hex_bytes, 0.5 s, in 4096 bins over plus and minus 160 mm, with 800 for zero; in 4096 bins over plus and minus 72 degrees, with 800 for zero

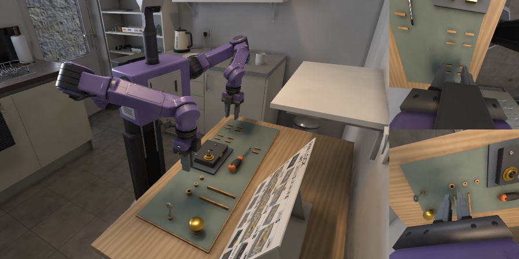R -37 542 691, 0 100 0, 51 0 86, 16. L 166 562 1100, 0 100 0, -83 0 56, 37. Base. Camera 679, -1 50 87, 100 3 0

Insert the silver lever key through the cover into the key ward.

7A835A8C4800800800D388008008008008008009A1800800800
